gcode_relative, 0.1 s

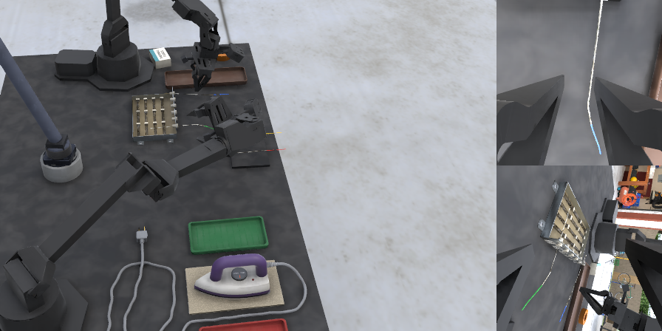R 346 45 125, -74 55 -39, -34 19 92, 66. L 320 325 58, -18 -4 -98, -19 98 0, 22. Camera 511 -1285 1122, -2 76 -64, 100 4 2

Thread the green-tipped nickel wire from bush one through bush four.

T2 G91 G1 X-0.4 Y-15.7 Z10.5 A-0.2 B0.0 C0.0 S21.6
